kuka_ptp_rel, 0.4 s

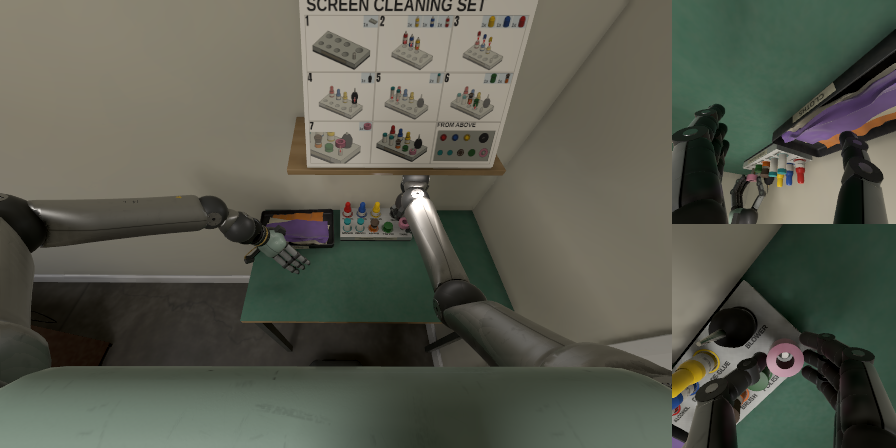R joints 30 3 -10 67 17 -93 123, 645 -253 76, 7 -11 -99, -67 -74 4, 39, tips 0 -28 145, 23 26 146, 0 28 147, -23 28 147. L joints 76 49 -112 104 -32 -11 -13, 517 150 94, 23 -39 -89, 85 52 -1, 126, tips 0 75 145, 23 -74 147, 0 -74 147, -23 -74 147. Torso joints 868. Base. Head 0 54. Camera 129 1 784, 58 0 -81, 0 -100 0

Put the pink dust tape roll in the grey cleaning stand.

R: PTP_REL {A1 -0.03, A2 -0.08, A3 0.03, A4 -0.26, A5 0.01, A6 0.29, A7 -0.01}
R: GRIP(34.8)
